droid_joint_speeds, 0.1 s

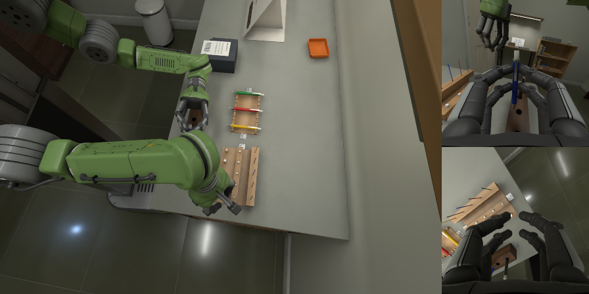R joints 0 -23 94 32 135 118 -92, 519 -218 163, 11 -8 -99, -62 -79 0, 12, tips 18 -15 146, 18 14 147, -18 14 147, -18 -14 147. L joints 6 -18 47 44 128 -117 31, 426 -20 148, 0 -100 0, -99 0 15, 6, tips 19 11 146, 18 -10 146, -18 -11 146, -18 11 146. Torso joints 772. Base. Camera 561 -295 716, -7 37 -93, 100 6 -5

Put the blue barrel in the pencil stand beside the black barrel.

[0.00, 0.03, -0.02, -0.01, 0.00, 0.00, 0.00, 0.90, 0.000, 0.000, 0.000, 0.000, 0.000, 0.000, 0.000, 0.000, 0.000, 0.000, 0.000, 0.000, 0.01, -0.05, 0.02, 0.04, 0.01, -0.02, 0.02, 1.00, 0.000, 0.000, 0.000, 0.000, 0.000, 0.000, 0.000, 0.000, 0.000, 0.000, 0.000, 0.000, 0.000, 0.000, 0.000, 0.00]
